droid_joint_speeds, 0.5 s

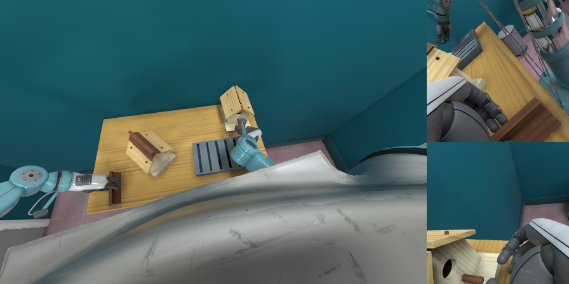R joints -11 14 -26 113 -41 -77 159, 391 -248 82, 82 9 -56, -13 -93 -35, 13, tips 17 27 106, 18 67 108, 6 44 74. L joints 22 66 -54 89 108 -54 -96, 308 343 36, 0 0 -100, 3 100 0, 24, tips 15 -28 124, 21 -66 126, 4 -66 125. Torso joints 417. Base. Camera 95 -18 652, 42 -13 -90, -29 -96 0

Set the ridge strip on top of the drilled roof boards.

[0.00, 0.00, 0.00, 0.00, 0.00, 0.00, 0.00, 0.86, 0.000, 0.000, 0.000, 0.000, 0.000, 0.000, 0.000, 0.000, 0.000, -0.01, 0.00, 0.00, -0.01, 0.01, 0.00, -0.01, 0.93, 0.000, -0.014, 0.000, 0.000, 0.023, -0.001, -0.001, 0.019, 0.000, 0.000, 0.000, 0.000, 0.000]
